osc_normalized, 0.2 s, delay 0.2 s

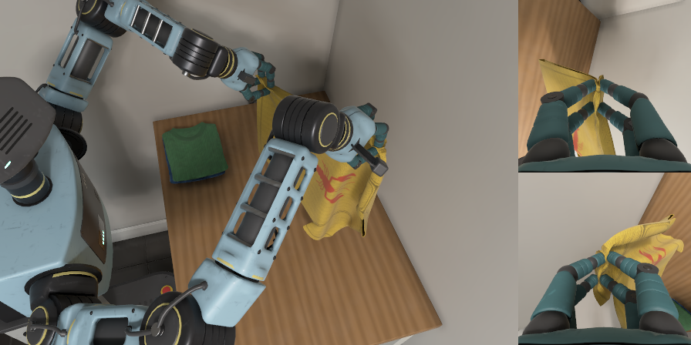R 640 -135 499, 71 23 -67, -64 -21 -74, 0, tips 16 -5 131, 19 10 131, -19 0 129, -19 -16 129. L 550 146 427, 71 23 -67, 64 21 74, 0, tips 19 -1 129, 19 -17 129, -19 -20 129, -19 -4 128. Base. Camera 312 -494 1033, 19 54 -82, 95 -32 1

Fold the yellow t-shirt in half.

[0.021, 0.063, 0.002, -0.004, 0.002, 0.013, 0.99, 0.000, 0.000, 0.000, 0.000, 0.000, 0.000, 0.000, 0.000, 0.000, 0.000, 0.000, 0.000, -0.007, 0.052, 0.003, 0.002, -0.004, 0.027, 1.00, 0.000, 0.000, 0.000, 0.000, 0.000, 0.000, 0.000, 0.000, 0.000, 0.000, 0.000, 0.000, -0.010, 0.006, -0.026]
